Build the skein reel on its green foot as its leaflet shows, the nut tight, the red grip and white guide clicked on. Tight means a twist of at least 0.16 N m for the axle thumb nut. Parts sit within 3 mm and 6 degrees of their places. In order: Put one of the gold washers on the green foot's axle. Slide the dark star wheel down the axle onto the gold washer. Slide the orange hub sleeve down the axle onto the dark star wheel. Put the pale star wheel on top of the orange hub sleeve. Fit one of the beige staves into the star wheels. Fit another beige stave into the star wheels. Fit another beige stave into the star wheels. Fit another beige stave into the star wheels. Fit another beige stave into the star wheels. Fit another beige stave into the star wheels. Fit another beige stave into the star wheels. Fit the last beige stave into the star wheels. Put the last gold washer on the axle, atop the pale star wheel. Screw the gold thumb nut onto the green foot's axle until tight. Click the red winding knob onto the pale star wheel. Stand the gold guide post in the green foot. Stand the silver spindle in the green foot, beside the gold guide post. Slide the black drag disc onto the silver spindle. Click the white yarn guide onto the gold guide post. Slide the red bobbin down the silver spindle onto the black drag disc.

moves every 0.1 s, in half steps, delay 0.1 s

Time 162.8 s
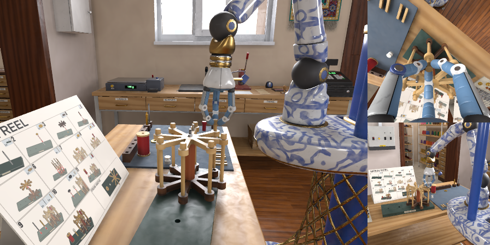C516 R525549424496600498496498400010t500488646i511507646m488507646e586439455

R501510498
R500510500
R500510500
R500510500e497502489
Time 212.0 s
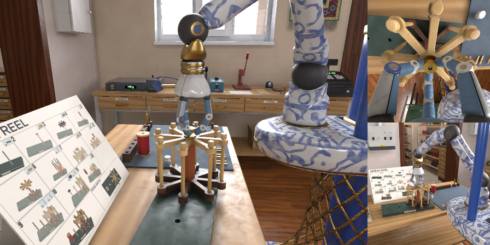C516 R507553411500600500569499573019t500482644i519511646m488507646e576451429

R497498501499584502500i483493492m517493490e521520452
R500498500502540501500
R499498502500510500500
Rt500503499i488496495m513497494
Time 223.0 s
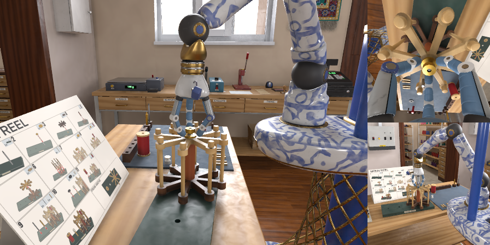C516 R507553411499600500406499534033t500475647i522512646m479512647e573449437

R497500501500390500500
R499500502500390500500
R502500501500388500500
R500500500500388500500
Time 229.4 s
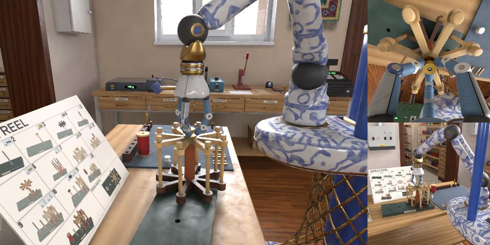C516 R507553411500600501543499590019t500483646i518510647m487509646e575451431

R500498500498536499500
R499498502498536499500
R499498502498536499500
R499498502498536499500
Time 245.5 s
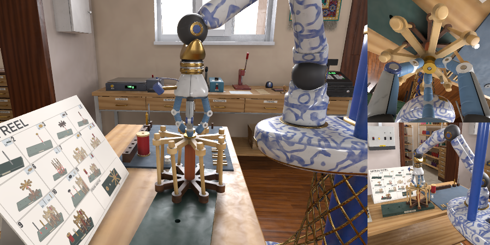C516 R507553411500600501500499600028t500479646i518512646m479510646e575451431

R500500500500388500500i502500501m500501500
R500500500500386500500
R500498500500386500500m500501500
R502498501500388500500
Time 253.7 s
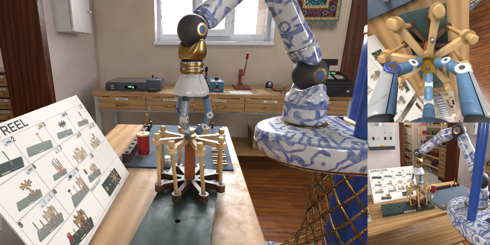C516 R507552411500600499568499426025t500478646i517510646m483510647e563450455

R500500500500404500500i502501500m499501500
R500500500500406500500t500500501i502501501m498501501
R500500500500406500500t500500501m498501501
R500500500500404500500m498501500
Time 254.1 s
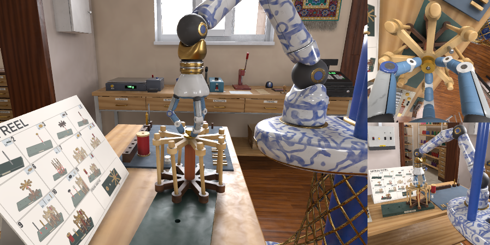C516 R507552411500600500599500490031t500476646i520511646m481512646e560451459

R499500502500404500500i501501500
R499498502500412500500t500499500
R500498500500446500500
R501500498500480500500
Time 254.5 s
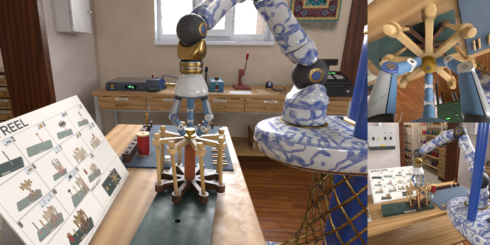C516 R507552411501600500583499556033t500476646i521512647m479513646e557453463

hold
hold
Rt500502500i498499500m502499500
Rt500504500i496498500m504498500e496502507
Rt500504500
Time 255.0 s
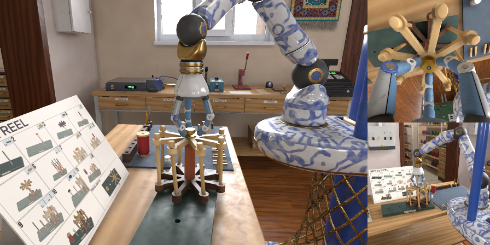C516 R507552411501600500577499563034t500475646i521512647m479513646e557453464

Rt500504500i496497500m504497500
R500500500t500504500i496497500m504497500
Rt500502500i500499500m504497500
Rt500499500i500500499m504498500
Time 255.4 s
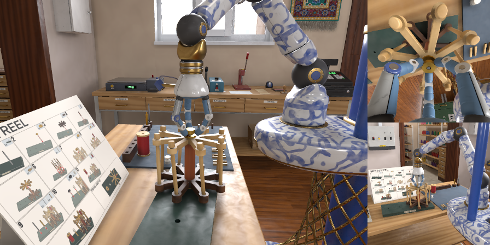C516 R507552411501600500578499563025t500479646i518511647m483510646e556453465

Rt500505498i492495496m506497497
Rt500514494i482489491m515491491
Rt500517492i478487488m519489488
R500500500500502500500e497504505
R500498500500516500500i481487489e496504507
R500498500500532500500
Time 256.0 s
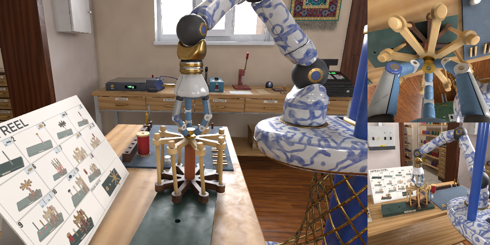C516 R507553411501600500578499563020t500481646i516510646m486508646e556454465

R500500500500540500500m517489489
R500498500500540500500
R500498500500540500500
R500498500500540500500
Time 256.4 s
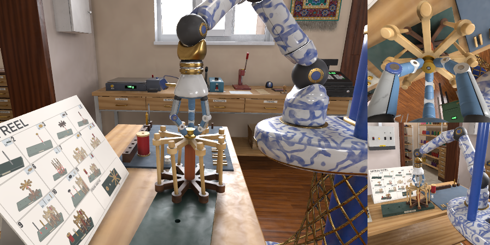C516 R507552411501600500592499540020t500481646i516509646m487509646e556453464

R500498500500540500500
R500498500500540500500m516488489
R500498500500538500500
R500498500500538500500
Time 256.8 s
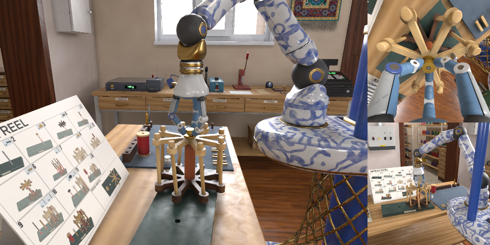C516 R507553411501600500599499510020t500481646i517509646m487509646e558452462

R501498503500540500500
R501498503500540500500
R502498501500538500500
R502498501500538500500t500518491i478488487m519486487
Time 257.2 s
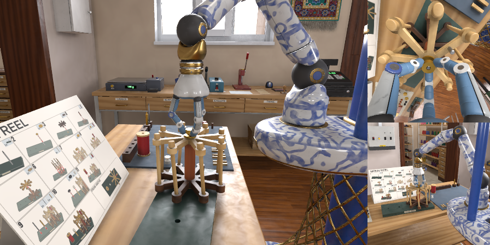C516 R507553411501600500599499485019t500481646i516509646m486509646e559452461

R502498501500540500500t500520489i476486484m521485484
R502498501500540500500t500522488i474485482m523483482
R502498501500538500500
R502498501500540500500
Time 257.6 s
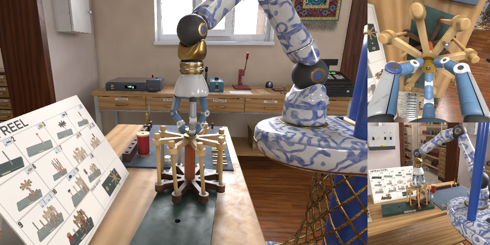C516 R507553411500600500588500453019t500481646i515509646m486508646e560451459

R502498501498540499500i475484483
R502498501498540499500
R502498501500540500500
R502498501500538500500
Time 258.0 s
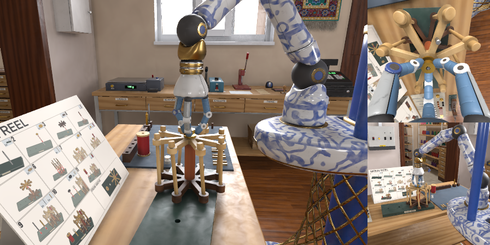C516 R507553411500600499570499429019t500481646i515509646m486508646e561450457

R502498501500538500500
R502498501500536500500
R502498501500524500500
hold
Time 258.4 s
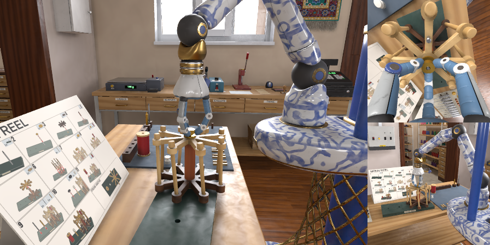C516 R507553411500600500547500412019t500481646i515509646m486508646e562450456

hold
Rt500517492i481487489m518487488
R503498502500500500500t500506498i493495497m507495497
Rt500499500i500501500m499500500
R502498501500494500500t500499500i501501500m499500500
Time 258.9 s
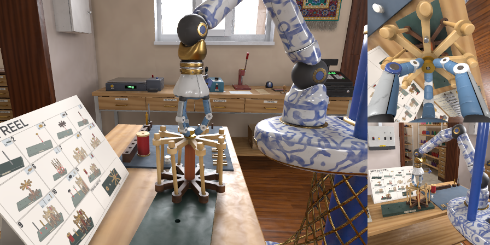C516 R507553411500600500543500410019t500481646i515509646m486508646e563450455

R502498501501460498500t500499499i501501499m499501499
R502498501501422498500t500498499i502501499m499501499
R500500500500406500500t500496499i503501499m498502499e492504514
R500500500500404500500i503501500
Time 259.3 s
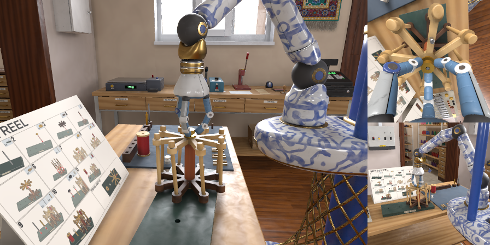C516 R507552411500600500561500420025t500478646i516511646m483509646e562450457

R500498500500404500500t500499500
R499498502500404500500i502501501m497502501
R499500502500404500500i502501501
R500500500500404500500t500500501
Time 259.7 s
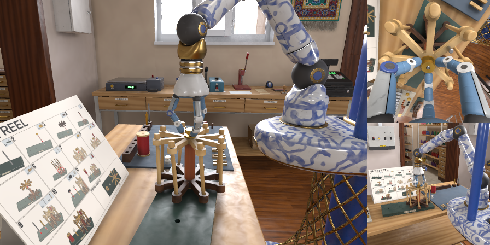C516 R507552411501600500599499489030t500475646i520512646m481511646e559452461

R500500500500406500500
R500500500500412500500i501500500
R500500500499444502500
hold
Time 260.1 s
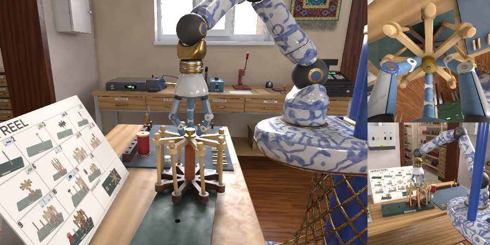C516 R507552411501600501583499556033t500475647i521512647m479512647e556454465

R500500500500498500500
R500500500
Rt500503500i498499500m503499500
Rt500505500i496498500m505498500
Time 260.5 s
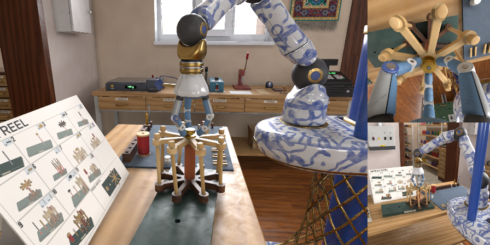C516 R507552411500600500577499563033t500475647i521512646m479512647e556454466

Rt500506500m505497500
Rt500505500i496498500m505497500
Rt500500499i496497500m505497500
Ri500499500m505497500
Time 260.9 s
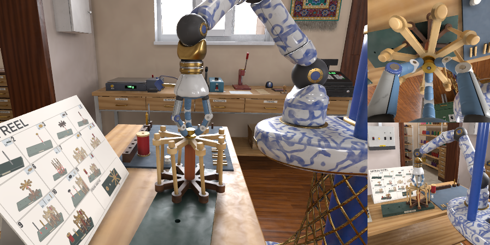C516 R507552411500600500578499563024t500480647i518511647m484510647e556454466

Rt500510496i490494495m510494495
Rt500520492i480489488m519489487
R500500500500502500500t500520491i479489487m520489486
R500498500500516500500t500517492i480489488m518489488
R501498503500532500500t500518491i478487486m520488486
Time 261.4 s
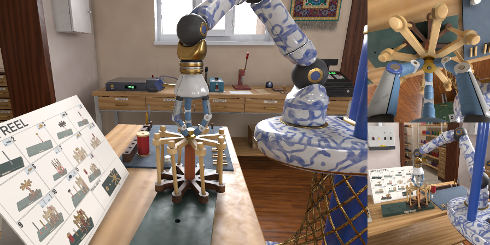C516 R507552411500600500578499563020t500482646i517510646m486508646e556454466

R501498503500538500500t500520490i476486485m522487485
R502498501500540500500t500521489i476486484m523487484
R502498501500540500500t500523488i474484482m526487482
R502498501500540500500
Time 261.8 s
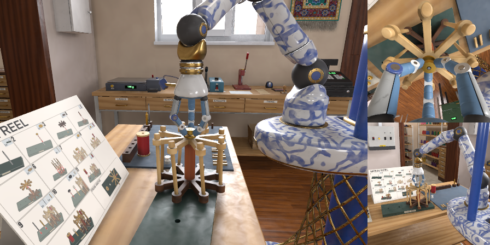C516 R507553411500600500592500540019t500482646i516510646m486507646e557453464

R501498503500540500500
R502498501500540500500t500522488
R502498501500540500500
R503498502499540497500
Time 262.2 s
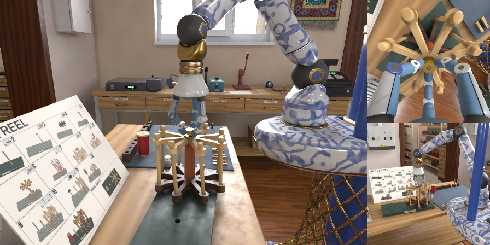C516 R507553411500600500599500511019t500482646i516510646m486507646e558452462

R503498502499540497500
R503498502500540500500
R503498502500540500500
R503498502500540500500
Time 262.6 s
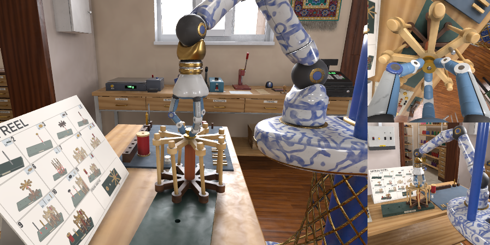C516 R507553411501600500599499485019t500482646i516510646m486507646e559451460

R503498502500540500500i475483482m527488481
R503498502501540498500
R503498502501540498500
R503498502500540500500
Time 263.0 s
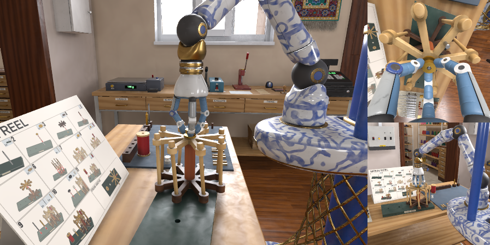C516 R507553411500600500590500457019t500482646i516510646m486507646e560451459

R504496500500540500500
R504496500498540499500
R504498500498540499500
R504498500500540500500
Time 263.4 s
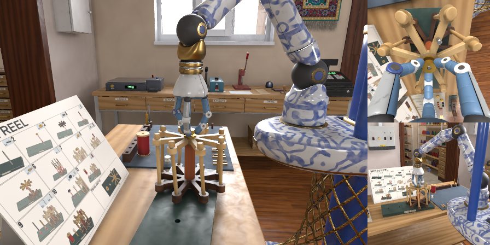C516 R506553411500600500571500429019t500482646i516510646m486507646e562450457

R504496500501540498500
R504496500501538498500
R504498500498524499500
hold
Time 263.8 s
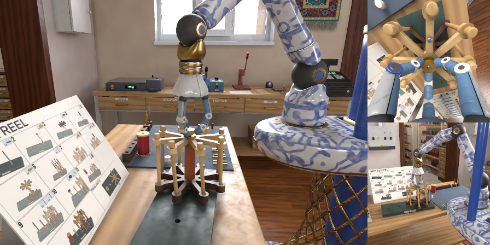C516 R506553411500600500547500412019t500482646i516509646m486508646e562450455

hold
R502498501500500500500
hold
hold
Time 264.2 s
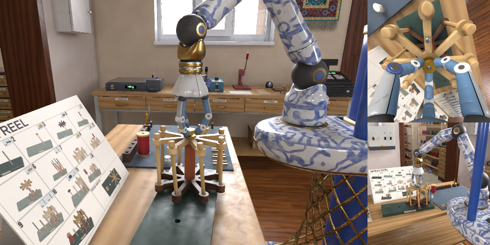C516 R506553411500600499544499410019t500482646i517509646m487508646e563450455

hold
R500500500
hold
R502498501
hold
Rt500520490i475484483m525487483
Rt500510495i487492493m513494493
R504496500500502500500t500499500i500500501m501500500
R507496500i501500500m499500500
Rt500499500i501500500m499500500
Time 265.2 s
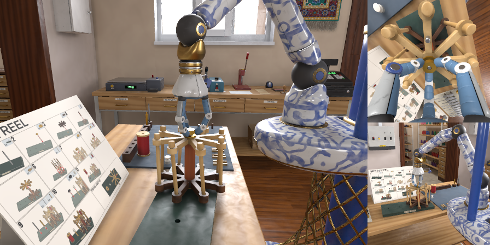C516 R506552411500600499543499410021t500481646i518510646m486509647e563450455

R504498500500474500500t500499499i502501499m500501499
R503498499500434500500t500498499i503502500m499502499
R500498500500410500500t500497499i503502500m496504499
R500500500500404500500t500496500m495504499
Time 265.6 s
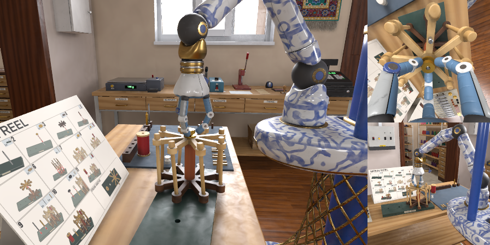C516 R507552411500600499562499422027t500478646i519511646m482510647e562450457

R500500500500404500500t500498500m496502500
R500500500502406501500
R500500500502406501500
R500500500500406500500
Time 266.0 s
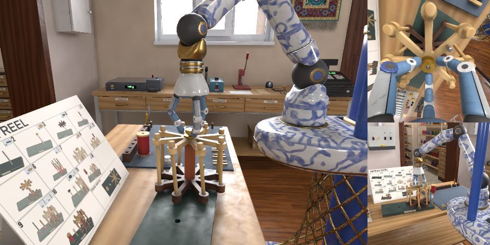C516 R507552411501600500599499483034t500475646i521512646m478513646e559451461

R499498502500404500500m500499500
R501500503500406500500
R500500500500430500500
R500500500500468500500
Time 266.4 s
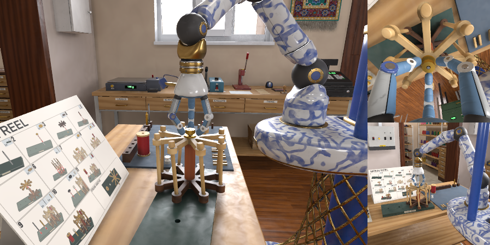C516 R507552411501600500586499552034t500475646i521512646m478512646e556454465

hold
hold
Rt500502500i498499500m502499500
Rt500504500i496498500m504498500
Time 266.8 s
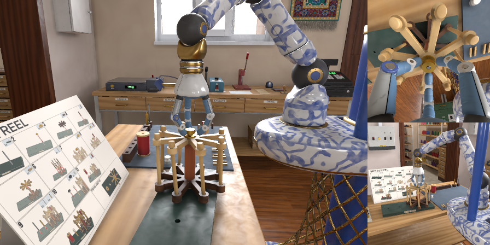C516 R507552411501600500577499563033t500475646i521512646m478512646e555454466

hold
Rt500504500i496498500m504498500
Rt500504500i496498500m504498500
Rt500501500i496498500
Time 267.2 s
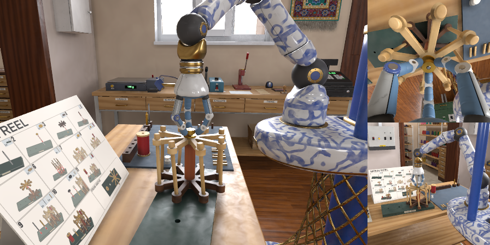C516 R507552411501600500578499563025t500479646i518510646m482510646e555454466

Rt500498500i500501500m504498500
Rt500505498i493496496m507496497
Rt500515494i482490490m516491491
Rt500517493i480488488m519489488
R500500500500504500500t500515493
R500500500500518500500
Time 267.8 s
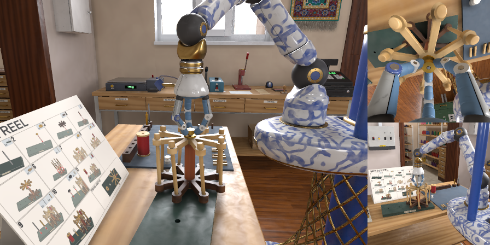C516 R507552411501600500578499563020t500482646i516509646m485508646e555454466

R500498500500532500500m518490489
R500498500500538500500
R499498502500540500500i479490488
R499498502500540500500t500517491i476489485m519487487
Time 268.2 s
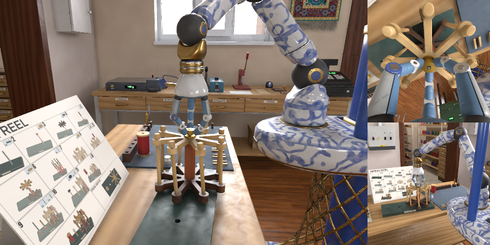C516 R507552411501600500589499547020t500481646i517508646m486509646e556453465

R501498503500540500500t500519490i473488483m521485485
R501498503500540500500t500520489i470488481m522484483
R501498503500538500500m521484484
R501498503500530500500i470490482
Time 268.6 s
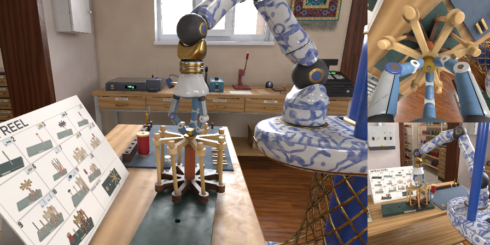C516 R507552411500600500599500515019t500482646i518507646m488510645e558453463

R502500501500496500500
hold
Ri469491482m519482485
hold
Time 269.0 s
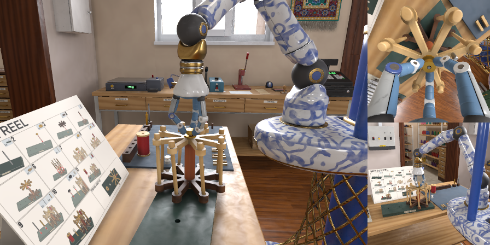C516 R507552411500600500599500514019t500482646i518507646m488510645e558452462

R501498503
Rt500517492i475490486m517487489
Rt500507497i489497496m507494496
R502498501500502500500t500499500i501500500m500501500
Rt500499500i501501500m499500500
R501500503t500499500i501501500m498501500
Rt500499499
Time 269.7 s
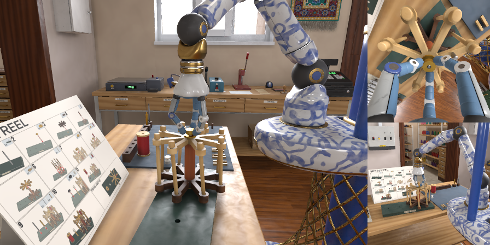C516 R507552411500600500599500514023t500479646i520507647m486510646e558452462

R501498503t500496500i504503500m495503500
R501482510500504500500t500491500i506506500m490505500
R503464521500508500500m491504501
R508454547500516500500t500496500i503504500
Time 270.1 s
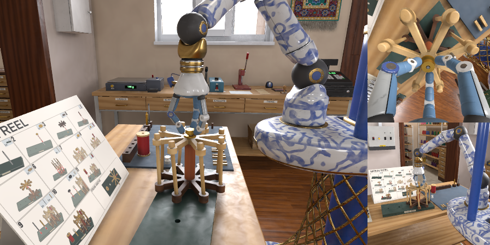C516 R507552411500600500599500513029t500476646i522509647m483512646e559452463

R512452576500526500500i501502500m497500501
R515460594498532499500
R514472598501534498500
R513482600501536498500
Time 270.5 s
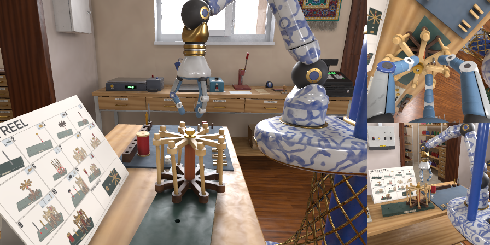C516 R509541426500600499600500495043t500470646i526514647m475515647e571445468

R515488601501536498500
R515492601501536498500
R514496598501536498500
R514498598501536498500
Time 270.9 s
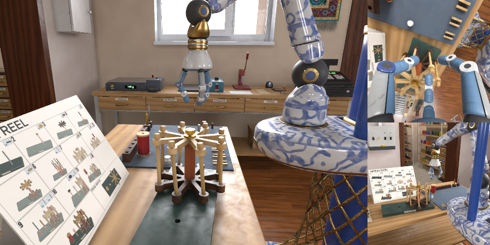C516 R513538448500600499595500468043t500470646i526514647m475515647e582440471

R516500599500536500500
R515502601502536501500
R515506601503534499500
R514514598501534498500
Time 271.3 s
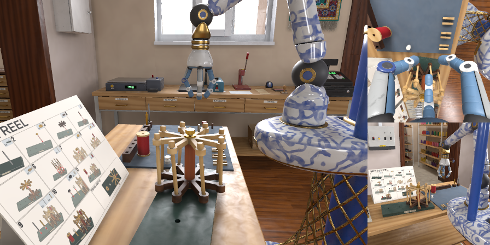C516 R516539470500600499583500444043t500470646i526514647m475515647e589438473

R516522599501536498500
R516528599503536499500
R514532598502534501500
R514540596502534501500
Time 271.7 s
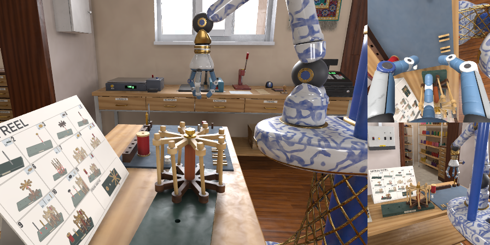C516 R519542488500600499567499426043t500470646i526514647m475515647e588439478

R515546594503534499500
R513550593501534498500
R512552590502532501500
R514554591502532501500
